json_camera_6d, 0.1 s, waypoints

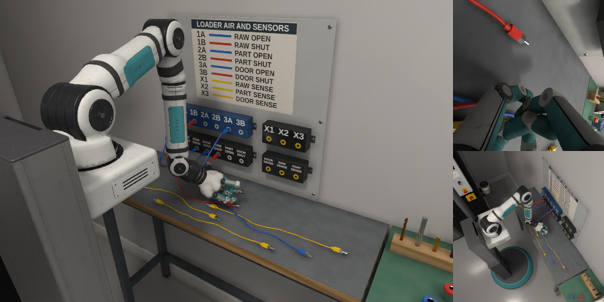R 26 168 1246, 75 49 44, 42 15 -89, 11, tips 0 -3 140, -14 4 120, 15 22 108, -5 8 148, 20 7 92. Base. Camera 1646, -4 -89 -46
{"arm": {"position": [0.026, 0.168, 1.246], "rotation": [0.508, -0.856, 0.097, 0.422, 0.149, -0.894], "gripper": 0.011, "thumb": [0.000, -0.003, 0.140], "index": [-0.014, 0.004, 0.120], "middle": [0.015, 0.022, 0.108], "ring": [-0.005, 0.008, 0.148], "little": [0.020, 0.007, 0.092]}, "base": [0.000, 0.000, 0.000]}

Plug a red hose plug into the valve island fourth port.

{"arm": {"position": [0.026, 0.168, 1.247], "rotation": [0.507, -0.856, 0.096, 0.422, 0.149, -0.894], "gripper": 0.020, "thumb": [0.000, -0.013, 0.142], "index": [-0.014, 0.004, 0.118], "middle": [0.016, 0.022, 0.108], "ring": [-0.010, 0.014, 0.149], "little": [0.020, 0.007, 0.093]}, "base": [0.000, 0.000, 0.000]}
